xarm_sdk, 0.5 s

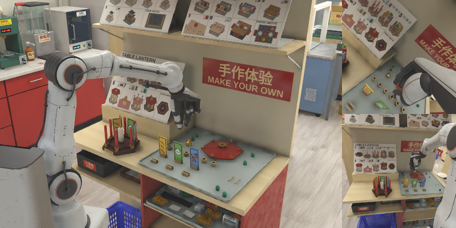R 578 -297 180, 0 -4 -100, 98 -22 1, 15, tips 21 49 176, 34 84 178, 9 85 178, -14 57 93, -30 56 85. Base. Camera -814 -572 831, 90 21 -39, 22 -97 0
arm.set_servo_cartesian([578.0, -296.7, 179.8, 179.2, 2.4, 77.2])
arm.set_gripper_position(92)
arm.move_thumb(21.3, 48.7, 176.3)
arm.move_index(34.1, 84.4, 177.6)
arm.move_middle(8.7, 84.9, 177.6)
arm.move_ring(-14.2, 57.3, 93.4)
arm.move_little(-30.1, 55.5, 84.7)
base.move(0.0, 0.0, 0.0)

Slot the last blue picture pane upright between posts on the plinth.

arm.set_servo_cartesian([503.1, -361.9, 170.1, 180.3, -0.2, 65.4])
arm.set_gripper_position(90)
arm.move_thumb(21.4, 48.9, 176.4)
arm.move_middle(8.6, 84.2, 177.6)
arm.move_ring(-13.9, 57.6, 93.0)
arm.move_little(-30.4, 55.5, 84.6)
base.move(-0.1, -0.1, 0.0)
